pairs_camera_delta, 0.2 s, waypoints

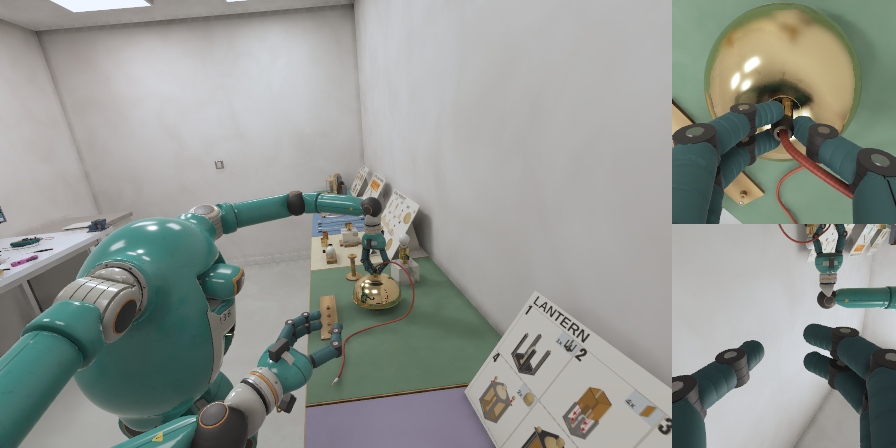R -20 189 556, 53 -30 79, -84 -9 53, 28, tips 0 -23 146, 12 22 147, -12 22 147. L 143 167 1086, 10 95 30, 83 9 -55, 5, tips 0 14 145, 12 -8 146, -12 -9 146. Base. Camera 643, -10 -95 -30

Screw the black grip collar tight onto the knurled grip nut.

R: position x=+0 y=+0 z=+0 grip=+1 thumb thumb_x=+0 thumb_y=+0 thumb_z=+0 index index_x=+0 index_y=+0 index_z=+0 middle middle_x=+0 middle_y=+0 middle_z=+0 | L: position x=-1 y=+0 z=+1 rotation rx=+0.0 ry=+0.5 rz=+0.2 grip=-5 thumb thumb_x=+0 thumb_y=-9 thumb_z=-4 index index_x=+0 index_y=+4 index_z=-2 middle middle_x=+0 middle_y=+4 middle_z=-2
